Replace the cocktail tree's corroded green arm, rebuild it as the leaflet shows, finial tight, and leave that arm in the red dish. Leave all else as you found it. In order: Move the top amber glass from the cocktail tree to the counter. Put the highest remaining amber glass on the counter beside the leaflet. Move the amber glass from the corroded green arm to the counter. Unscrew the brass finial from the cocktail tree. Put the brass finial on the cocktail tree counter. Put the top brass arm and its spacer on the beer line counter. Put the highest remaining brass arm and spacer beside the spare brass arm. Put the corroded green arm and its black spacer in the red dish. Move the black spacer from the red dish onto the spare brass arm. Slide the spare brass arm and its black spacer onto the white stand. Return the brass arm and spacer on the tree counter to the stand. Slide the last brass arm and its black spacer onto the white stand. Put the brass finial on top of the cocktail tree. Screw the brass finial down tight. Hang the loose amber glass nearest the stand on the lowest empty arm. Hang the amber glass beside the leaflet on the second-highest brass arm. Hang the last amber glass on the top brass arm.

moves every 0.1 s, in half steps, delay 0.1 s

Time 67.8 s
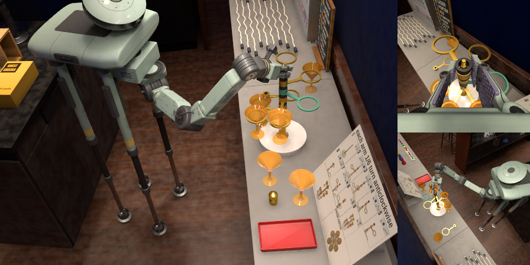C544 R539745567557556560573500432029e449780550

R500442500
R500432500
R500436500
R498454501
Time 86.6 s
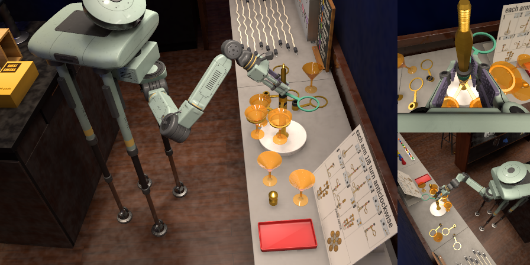C544 R540765567574565483477500403029e435784542

R500460500
R500448500
R500438500
R500428500
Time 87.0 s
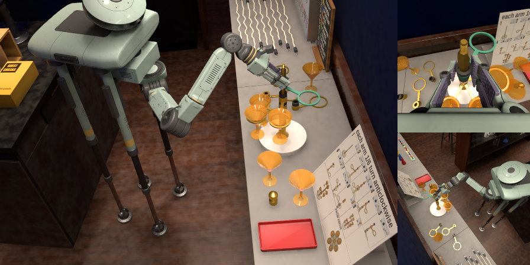C544 R540755567574565483477500403029e436776545

R500428500
R500430500
R500428500
R500428500e514456527
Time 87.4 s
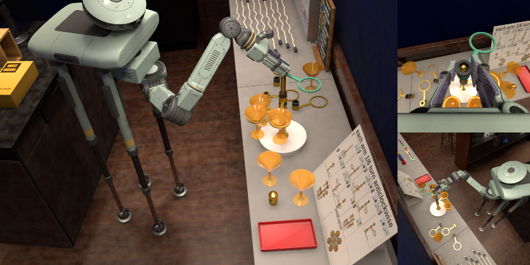C544 R540739567574565483477500403029e439765550

R500438500
R500454503
R500472500
R500488500
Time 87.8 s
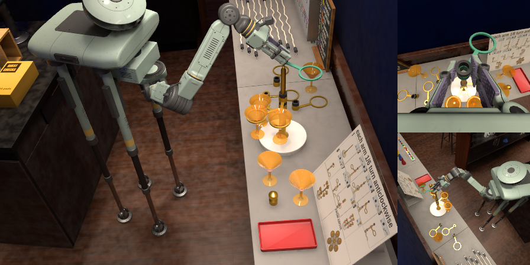C544 R540729567574564483477500403029e441758554

hold
hold
hold
R495504484500494500500
R491512464500488500500
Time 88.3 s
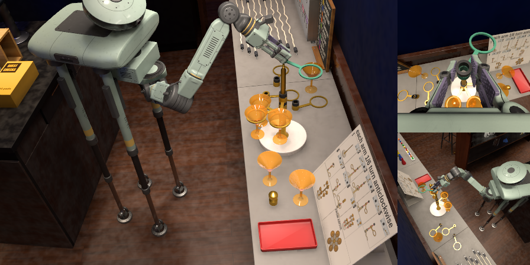C544 R540729567575564483478500403029e440759554

R487522441500482500500
R485532425499478498500
R484548423499474498500
R484560427500472500500
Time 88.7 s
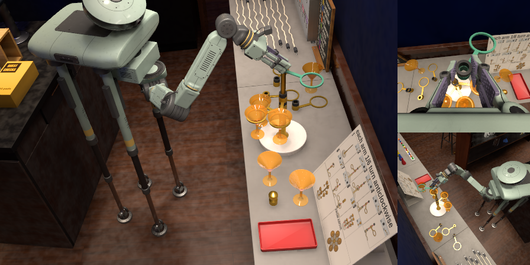C544 R537735553577564494492500400029e435770547

R487564441500474500500e488566474
R489564454498478501500
R493552466498484501500
R495534479500488500500
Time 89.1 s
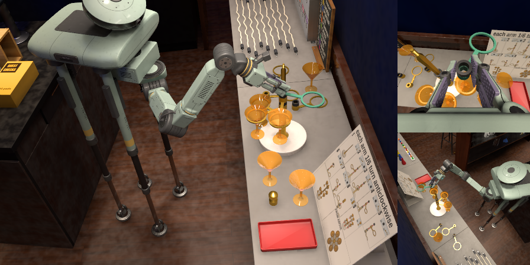C544 R534749541576564508511500401029e433782542

R497514490
hold
hold
hold
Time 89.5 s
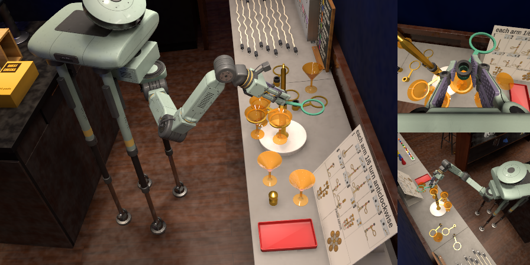C544 R534752539576564511515500401029e432784542

hold
B500497500
B501491500
B502485500
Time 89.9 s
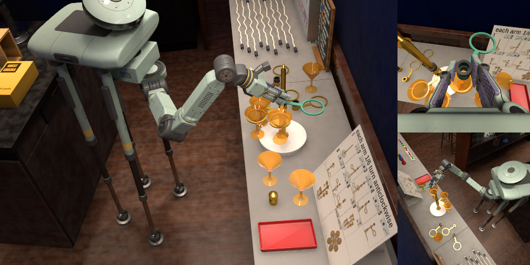C544 R533752538576564511515500401029e432784540

B503480500
B504475500
B505470500
B506466500
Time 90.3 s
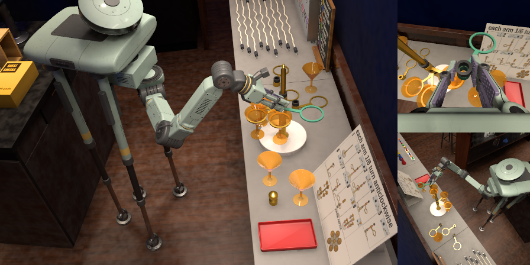C544 R530752525576564511515500401029e429784529

R499500498 B506463500
B506461500
B506459500
B506459500
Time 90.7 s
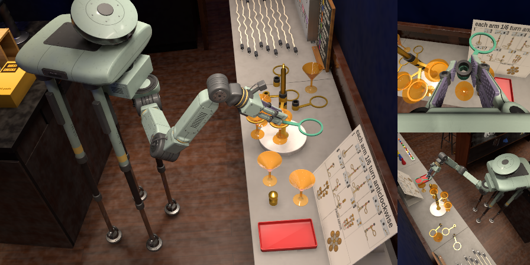C544 R527752510576564511515500401029e425784513

B506459500
B506461499
B506463500
B506466500
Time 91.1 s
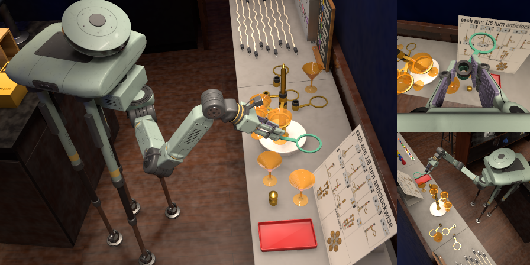C544 R522752490576564511515500401029e421784495

B505470500
B504474500
B503479500
B502485500
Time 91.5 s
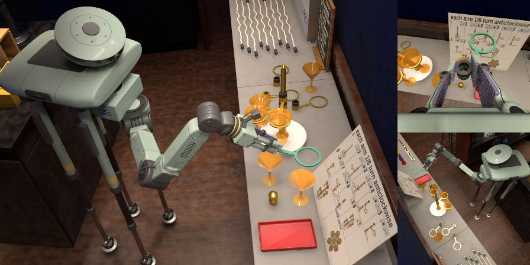C544 R519752481576564511515500401029e418784484

B501490500
B501496500
hold
hold
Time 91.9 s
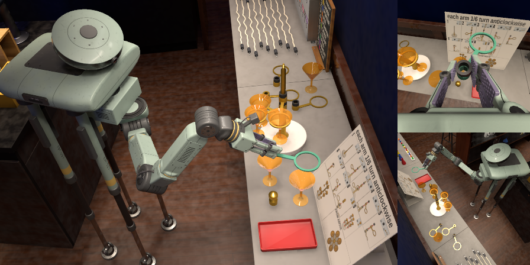C544 R519752478576564511515500401029e418784481

hold
hold
hold
hold
R497516492500498500500
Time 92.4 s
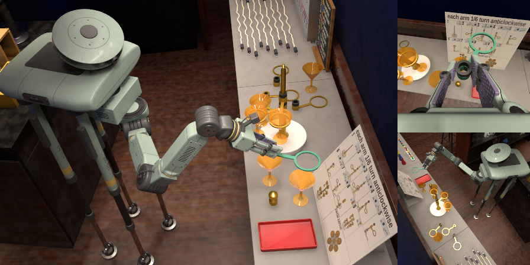C544 R519752478576564511515500401029e418784481

R495536484500494500500
R494560472500488500500
R493578466500486500500
R492586461500486500500
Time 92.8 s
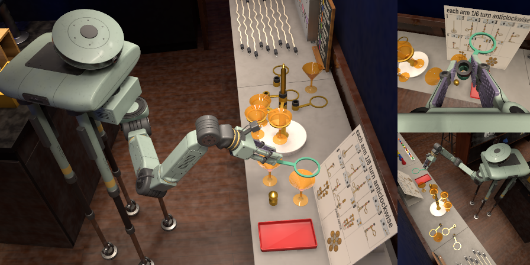C544 R518762474575564516521500402029e415793479

R491590460500484500500
R491592457500484500500
R492592459500484500500
R491592460500484500500e494556505
